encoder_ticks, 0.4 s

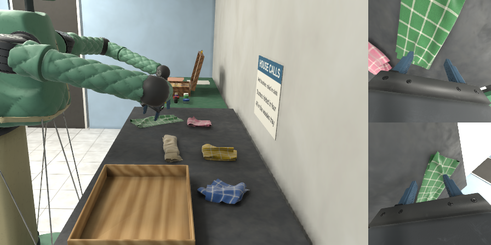R joints 79 8 -100 103 88 -52 29, 533 314 928, -23 47 -85, -84 34 42, 65. L joints 66 84 -83 117 81 -71 72, 597 525 927, 4 -7 -100, -62 78 -8, 78. Torso joints 755. Base. Camera 720 -1458 1431, 0 96 -29, 100 1 2
2942,2140,913,3223,3054,1455,2376,65,2795,3001,1104,3377,2975,1237,2869,78,755,0,0,2048

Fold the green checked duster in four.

2958,2114,908,3191,3060,1422,2258,72,2782,3028,1108,3393,2984,1261,2663,82,755,0,0,2048
